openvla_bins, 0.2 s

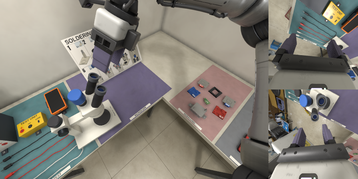R -68 -73 269, -42 70 58, 32 -49 81, 52. L -542 157 281, 0 53 85, 52 -73 45, 94. Base. Camera 576, 0 -53 -85

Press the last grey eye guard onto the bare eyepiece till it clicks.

132 121 121 128 128 128 140 128 128 128 128 128 128 255 128 128 128
